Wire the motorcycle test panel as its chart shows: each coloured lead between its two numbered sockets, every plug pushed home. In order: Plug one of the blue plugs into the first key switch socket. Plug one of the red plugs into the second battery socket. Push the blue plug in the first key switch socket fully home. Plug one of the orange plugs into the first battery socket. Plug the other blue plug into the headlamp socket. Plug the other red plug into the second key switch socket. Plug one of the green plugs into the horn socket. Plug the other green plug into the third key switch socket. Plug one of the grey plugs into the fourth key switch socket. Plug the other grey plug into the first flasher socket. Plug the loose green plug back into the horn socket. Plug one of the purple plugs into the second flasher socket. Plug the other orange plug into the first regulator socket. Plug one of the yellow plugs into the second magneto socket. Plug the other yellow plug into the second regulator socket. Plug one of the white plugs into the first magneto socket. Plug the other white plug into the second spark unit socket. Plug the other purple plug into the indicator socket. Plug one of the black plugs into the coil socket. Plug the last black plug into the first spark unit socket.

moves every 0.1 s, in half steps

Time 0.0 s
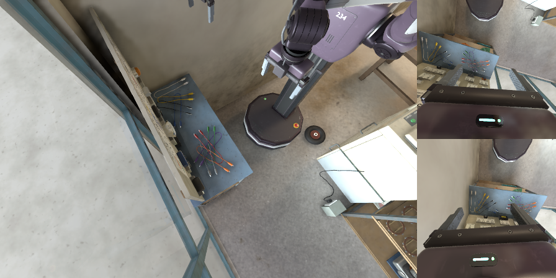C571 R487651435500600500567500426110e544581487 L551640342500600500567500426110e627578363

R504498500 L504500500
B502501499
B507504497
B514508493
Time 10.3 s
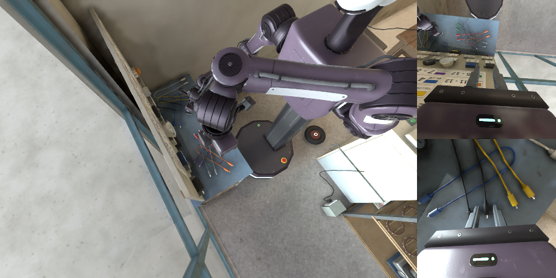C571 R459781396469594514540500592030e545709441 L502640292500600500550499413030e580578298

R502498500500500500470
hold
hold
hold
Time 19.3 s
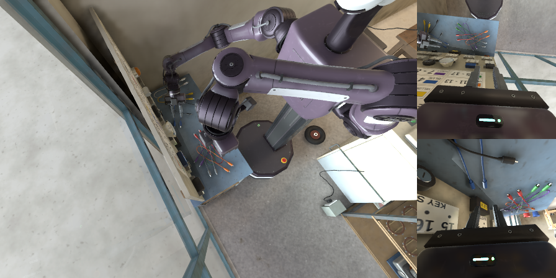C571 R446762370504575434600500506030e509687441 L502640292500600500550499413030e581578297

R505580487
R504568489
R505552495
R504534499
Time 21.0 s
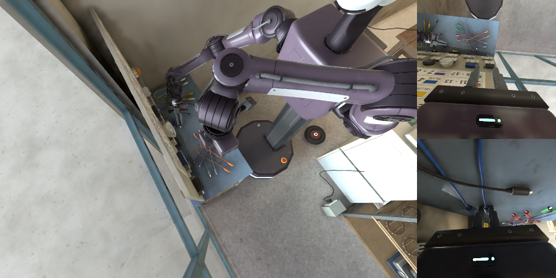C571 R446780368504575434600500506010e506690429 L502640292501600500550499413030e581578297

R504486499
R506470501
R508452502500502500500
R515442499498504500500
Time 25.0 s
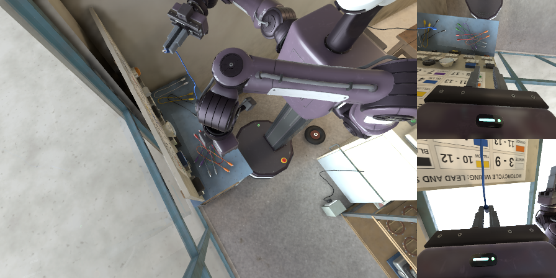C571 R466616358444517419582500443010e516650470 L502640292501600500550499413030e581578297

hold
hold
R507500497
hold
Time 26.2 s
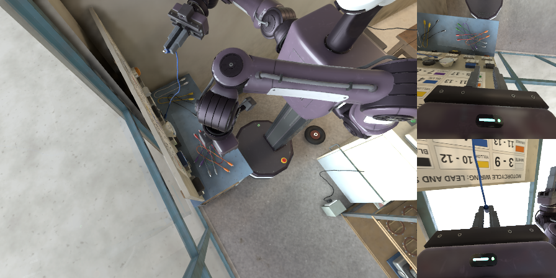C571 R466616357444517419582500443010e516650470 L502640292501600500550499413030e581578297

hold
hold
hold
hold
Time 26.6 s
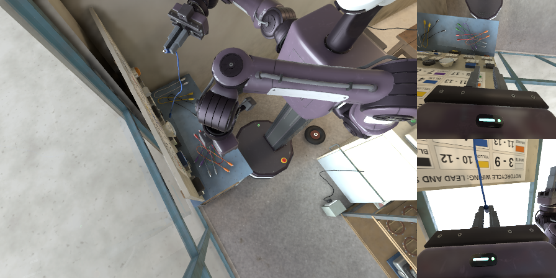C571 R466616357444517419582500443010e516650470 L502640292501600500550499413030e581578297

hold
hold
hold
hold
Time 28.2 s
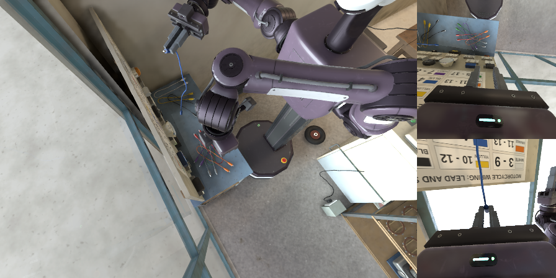C571 R466616357444517419582500443010e516650470 L502640292501600500550499413030e581578297

hold
hold
hold
hold
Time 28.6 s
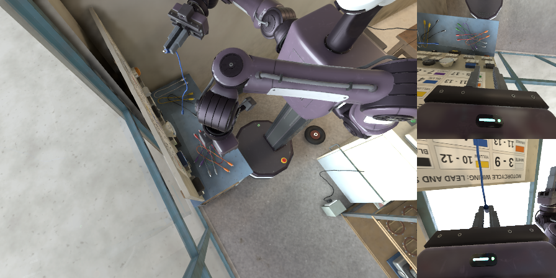C571 R466616357444517419582500443010e516650470 L502640292501600500550499413030e581578297

hold
hold
hold
hold
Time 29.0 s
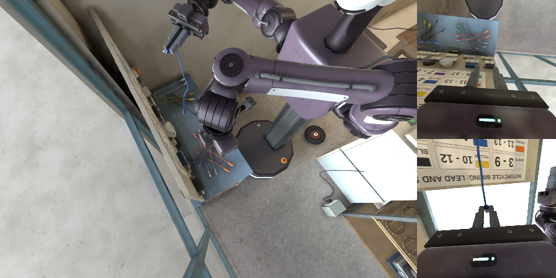C571 R466616357444517419582500443010e516650470 L502640292501600500550499413030e581578297

hold
hold
hold
hold
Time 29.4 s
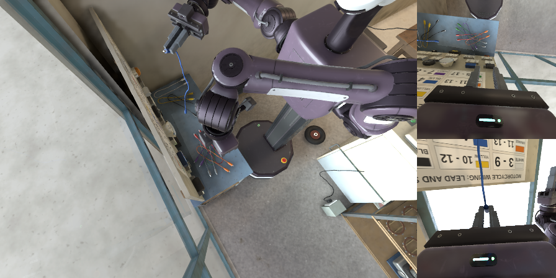C571 R466616357444517419582500443010e516650470 L502640292501600500550499413030e581578297

hold
hold
hold
hold
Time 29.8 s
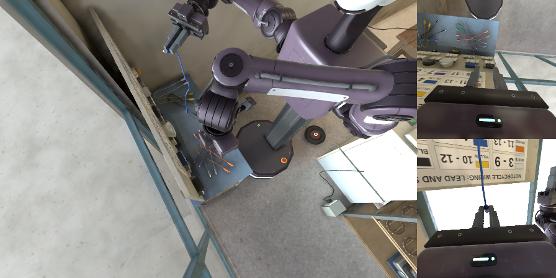C571 R466616357444517419582500443010e516650470 L502640292501600500550499413030e581578297

hold
hold
hold
hold
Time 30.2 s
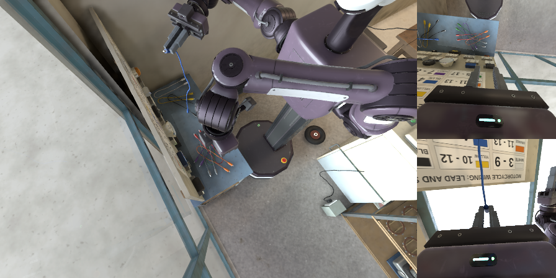C571 R466616357444517419582500443010e516650470 L502640292501600500550499413030e581578297

hold
hold
hold
hold
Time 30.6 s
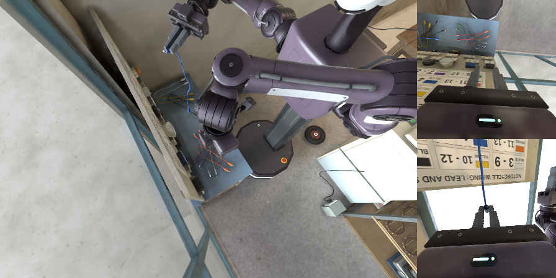C571 R466616357444517419582500443010e516650470 L502640292501600500550499413030e581578297

hold
hold
hold
hold
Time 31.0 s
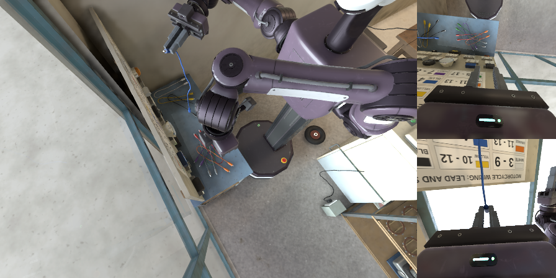C571 R466616357444517419582500443010e516650470 L502640292501600500550499413030e581578297

hold
hold
hold
hold
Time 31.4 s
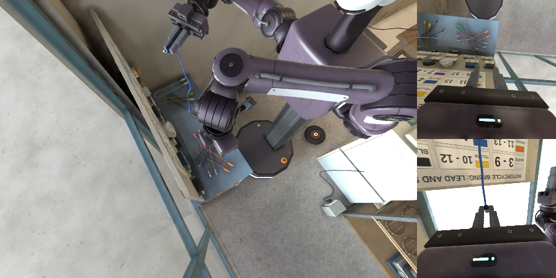C571 R466616357444517419582500443010e516650470 L502640292501600500550499413030e581578297

hold
hold
hold
hold
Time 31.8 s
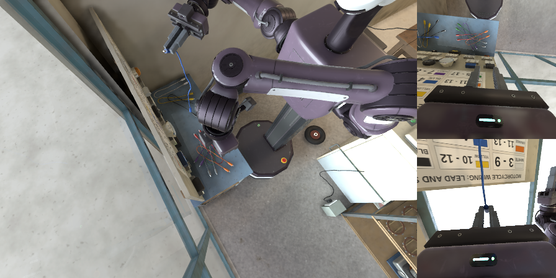C571 R466616357444517419582500443010e516650470 L502640292501600500550499413030e581578297

hold
hold
hold
B496500500
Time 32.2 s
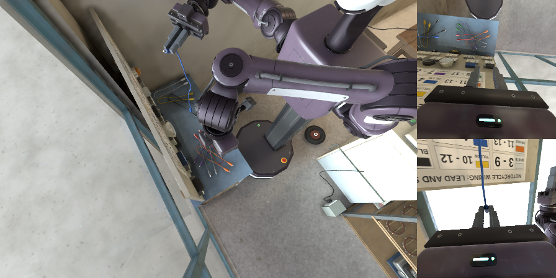C571 R466616357444517419582500443010e516650470 L502640292501600500550499413030e581578297

B485500500
B469500500
R517494508 B459500500
B458500499
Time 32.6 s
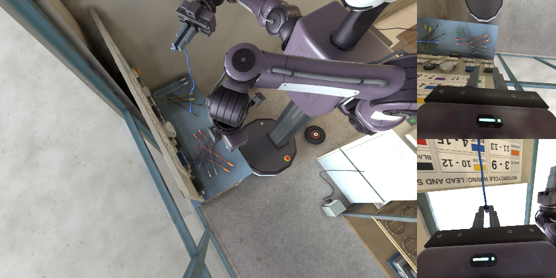C571 R475616362444518419582500443010e526652475 L511641297501600500550499413030e592578302

R515494505500500502500 B467500499
R495504495 B483500500
hold
hold
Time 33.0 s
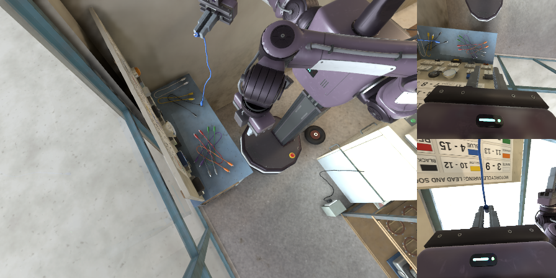C571 R488615370444516419582501443010e534651480 L524639305499600499550499413030e598579308

hold
hold
hold
hold
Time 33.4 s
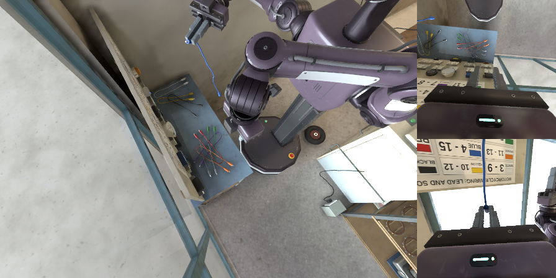C571 R482617367444518419582500443010e533652480 L518641301501600500550499413030e598578307

hold
hold
hold
R497500495 L499502496
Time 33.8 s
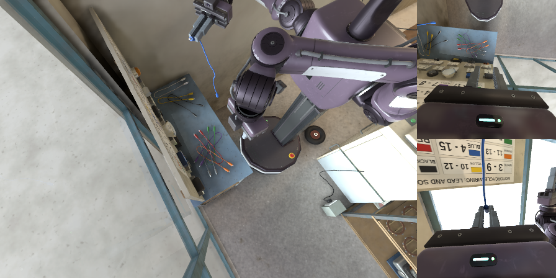C571 R484616368444517419582500443010e534651480 L520640302501600500550499413030e598578307

hold
R514494503
L510496502
hold
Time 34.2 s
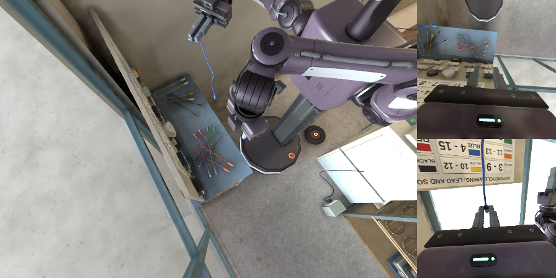C571 R484616368444517419582501443010e534651480 L520640302500600500550499413030e598578307

hold
hold
hold
hold
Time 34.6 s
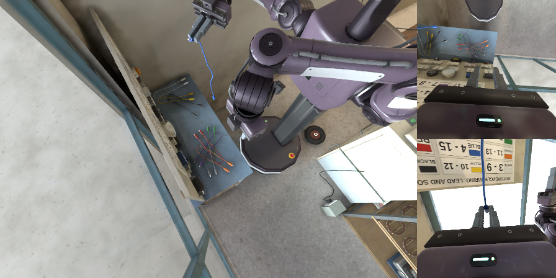C571 R484616368444517419582500443010e534651480 L519640302501600500550499413030e598578307

R506498499
R498502500502500500500
R484510499502502498500
R474516499505502497500
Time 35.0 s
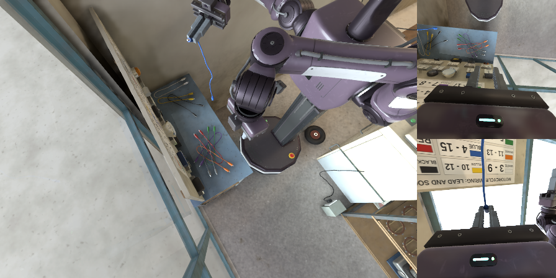C571 R482617368444518419582501443010e534650480 L520640303500600500550499413030e598578307

R465524499507504495500e503476505
R464526499507504495500e501478504
R465526499507504497500
R471526500505504497500
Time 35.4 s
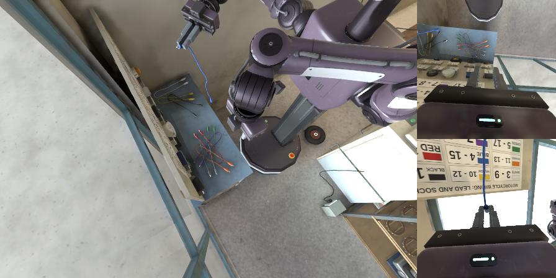C571 R473623367442524422581501441010e535645481 L519640302501600500550499413030e598578307

R472524507503506496500e505482503
R474524509503506496500e484518489
R479524502505504497500e468542475
R481526494507504497500e473522480
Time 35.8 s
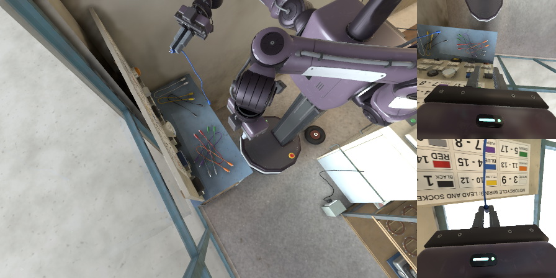C571 R468628368440527424579500438010e533647479 L520640303500600500550499413030e598578307

R476530497507504495500e487498491
R467542503507506495500e485518485
R443578507510512492500e469556463
R409648508516522483500e463584450
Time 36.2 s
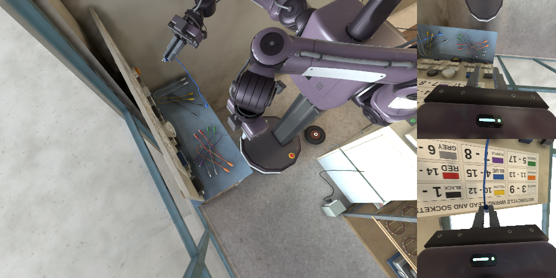C571 R458640369438535430575501434010e528652475 L520640303500600500550499413030e598578307

R394716511521530478500e475598444
R411752517523530476500e495594456
R448760524521528476500e512582470
R484750529519524477500
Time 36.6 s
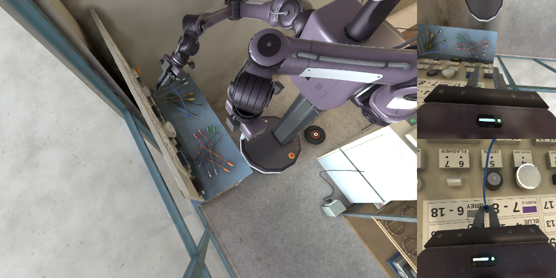C571 R439685371434555448562500421010e527671467 L519640302501600500550499413030e598578307

R512730531517518479500
R528706532512514480500
R537678530509510484500e520538490
R539648528509506487500e518528493
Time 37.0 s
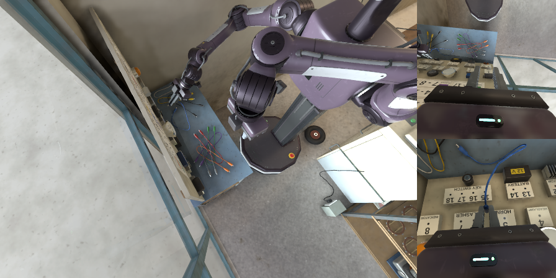C571 R441734378439570463551500414010e532682464 L520640303500600500550499413030e598578307

R536612524506502491500e514522493
R529574516504500493500
R516536509
hold
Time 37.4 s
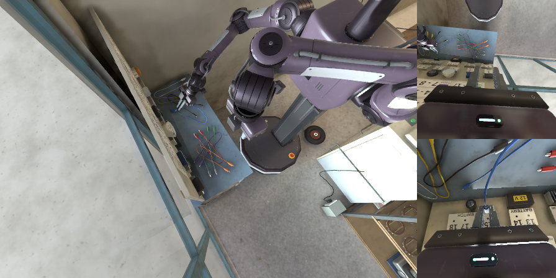C571 R447756383443575467550500413010e535685464 L519640303501600500550499413030e598578307

R504498501
hold
hold
hold
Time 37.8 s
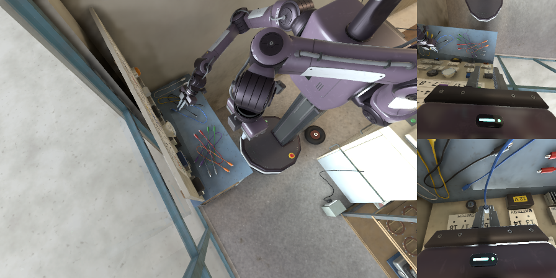C571 R448757383443576467550500413010e535685464 L520640302501600500550499413030e598578307

hold
R502496500
hold
R502496500
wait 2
R486498489
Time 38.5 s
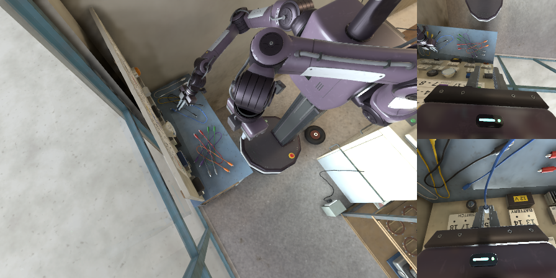C571 R447757383443576467550500413010e535685464 L520640303501600500550499413030e598578307

R468498479
R457498473
R455496470
R464496476
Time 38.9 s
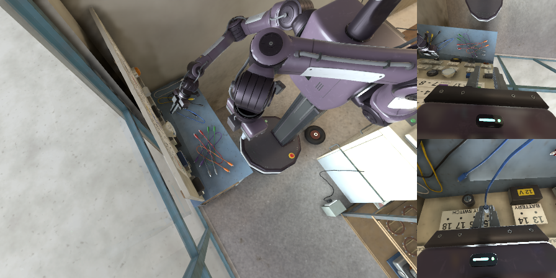C571 R437756377443576467550500413010e531689455 L519640302501600500550499413030e598578307

R478496485
R493496494
hold
hold
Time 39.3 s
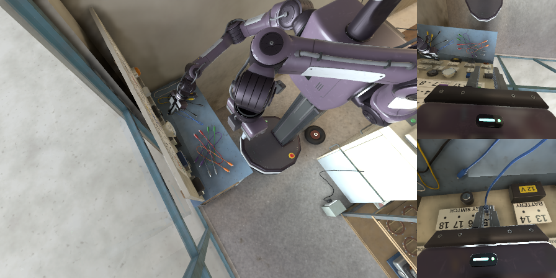C571 R435756376443576467550500413010e529689452 L520640303500600500550499413030e598578307

hold
R502498498
R500498498
R493498494
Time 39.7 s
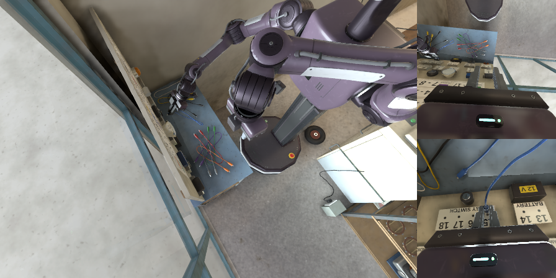C571 R434757376443576467550500413010e529689452 L520640302501600500550499413030e598578307

R486498491500500502500
R484498489
R482498486
R486498489
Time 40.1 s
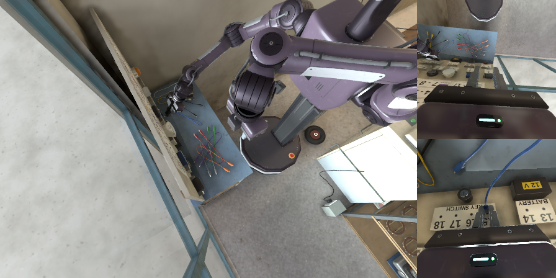C571 R431757373443575467550500413010e527690448 L520640303501600500550499413030e598578307

R487496491
R491496492
R491496492
R487496491
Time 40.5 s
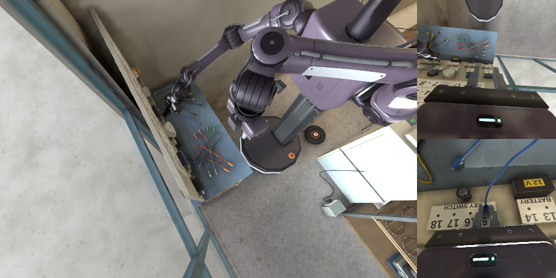C571 R428757372443576467550500414011e525690444 L520640303500600500550499413030e598578307

R486496491500502502500
R484496489
R482494488
hold
